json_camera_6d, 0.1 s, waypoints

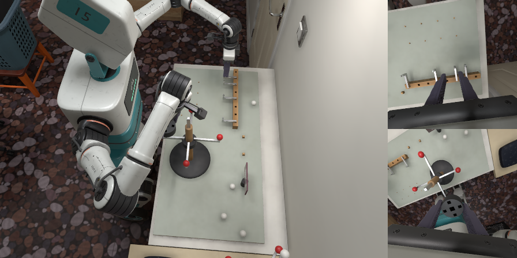R -87 -7 958, -17 38 91, -59 70 -41, 58. L 152 -275 1398, 1 49 87, 8 -87 49, 36. Base. Camera 1235, 0 -50 -87
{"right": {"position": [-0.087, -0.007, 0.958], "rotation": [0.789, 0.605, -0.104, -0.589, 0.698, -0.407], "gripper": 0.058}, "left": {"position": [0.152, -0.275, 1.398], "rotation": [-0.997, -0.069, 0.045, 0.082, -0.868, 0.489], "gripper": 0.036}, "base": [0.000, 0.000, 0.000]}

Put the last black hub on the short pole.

{"right": {"position": [-0.045, -0.047, 0.968], "rotation": [0.791, 0.602, -0.107, -0.589, 0.703, -0.398], "gripper": 0.048}, "left": {"position": [0.152, -0.275, 1.398], "rotation": [-0.997, -0.069, 0.045, 0.082, -0.868, 0.491], "gripper": 0.036}, "base": [0.000, 0.000, 0.000]}
